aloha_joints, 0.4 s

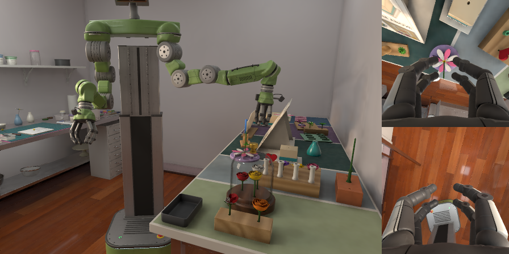R joints 0 -42 52 104 143 113 -115, 420 -198 115, 37 0 -93, -20 -98 -8, 31, tips 18 -24 146, 18 23 147, -18 23 147, -18 -23 147. L joints 59 30 56 14 52 -134 166, 367 656 190, -1 -9 -100, 100 -9 0, 27, tips 18 22 146, 18 -21 146, -18 -21 147, -18 22 146. Torso joints 801. Base. Camera 1570 228 437, -97 6 -22, 6 100 1
[1.029, 0.532, 0.977, 0.252, 0.911, -2.339, 2.902, 0.21, 0.018, 0.022, 0.146, 0.018, -0.021, 0.146, -0.018, -0.021, 0.147, -0.018, 0.022, 0.146, 0.005, -0.731, 0.912, 1.820, 2.493, 1.979, -2.013, 0.25, 0.018, -0.024, 0.146, 0.018, 0.023, 0.147, -0.018, 0.023, 0.147, -0.018, -0.023, 0.147, 0.801, 0.000, 0.000, 0.000]

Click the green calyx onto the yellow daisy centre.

[1.029, 0.538, 0.969, 0.252, 0.909, -2.336, 2.900, 0.22, 0.018, 0.021, 0.146, 0.018, -0.022, 0.146, -0.018, -0.022, 0.146, -0.018, 0.021, 0.146, 0.002, -0.729, 0.912, 1.818, 2.490, 1.980, -2.011, 0.25, 0.018, -0.024, 0.146, 0.018, 0.024, 0.147, -0.018, 0.024, 0.147, -0.018, -0.024, 0.147, 0.802, 0.109, -0.052, 0.172]
